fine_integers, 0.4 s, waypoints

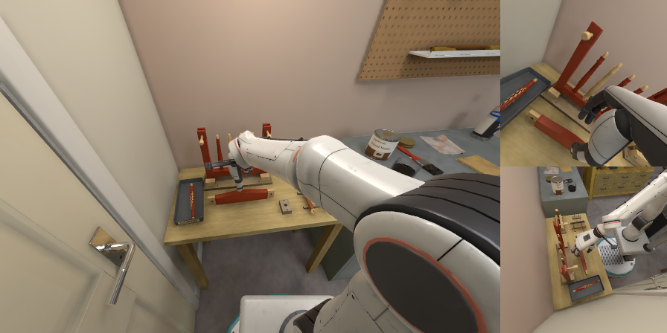R 557 208 132, 0 -1 -100, 98 18 0, 54, tips 21 29 177, 34 104 178, 9 104 178, -14 57 94, -30 55 85. Base. Head 0 41. Camera 25 157 680, 75 0 -66, 0 -100 0
55694,20813,13192,20086,24043,-84,5393,2091,2872,17653,3360,10395,17792,887,10395,17759,-1379,5662,9360,-3000,5513,8480,0,0,0,5,7182

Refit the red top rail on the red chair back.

55668,20820,9483,20179,23992,-62,5410,2104,2854,17654,3356,10398,17790,884,10399,17755,-1383,5667,9354,-3049,5543,8458,-15,-4,2,-9,7181
